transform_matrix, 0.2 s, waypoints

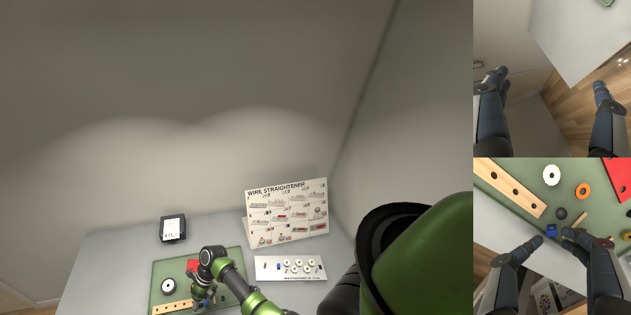R 439 -101 867, 0 0 -100, 40 -92 0, 27, tips 0 -23 146, 12 22 147, -12 21 147. L 401 278 1104, 73 12 -67, -66 -12 -74, 126, tips 0 75 145, 12 -74 147, -12 -74 147. Base. Camera 106 -43 1838, 67 -39 -63, -51 -86 0
right matrix: 0.916 0.400 -0.004 0.439 0.400 -0.916 0.000 -0.101 -0.003 -0.001 -1.000 0.867; gripper: 0.027; thumb: 0.000 -0.023 0.146; index: 0.012 0.022 0.147; middle: -0.012 0.021 0.147
left matrix: 0.170 -0.662 0.730 0.401 -0.985 -0.116 0.125 0.278 0.002 -0.741 -0.672 1.104; gripper: 0.126; thumb: 0.000 0.075 0.145; index: 0.012 -0.074 0.147; middle: -0.012 -0.074 0.147
base: 0.000 0.000 0.000

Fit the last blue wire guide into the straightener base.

right matrix: 0.910 0.415 0.003 0.439 0.415 -0.910 -0.005 -0.101 0.001 0.006 -1.000 0.855; middle: -0.012 0.022 0.147
left matrix: 0.170 -0.662 0.730 0.401 -0.985 -0.116 0.124 0.277 0.003 -0.741 -0.672 1.104
